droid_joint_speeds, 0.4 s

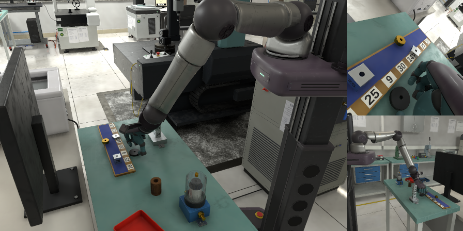R joints -37 84 -30 85 138 -11 -52, 572 28 862, 0 0 -100, 61 -79 0, 33, tips 16 14 109, 15 80 110, 6 44 74, -10 41 66, -21 39 59. Torso joints 919. Base. Camera 455 854 1455, -3 -88 -47, -100 3 1

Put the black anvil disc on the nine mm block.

[-0.01, 0.02, -0.02, -0.01, 0.09, 0.01, -0.06, 0.66, 0.000, 0.000, 0.000, 0.000, 0.000, 0.000, 0.000, 0.000, 0.000, 0.000, 0.000, 0.000, 0.000, 0.000, 0.000, -0.001, 0.000, 0.000, 0.000]
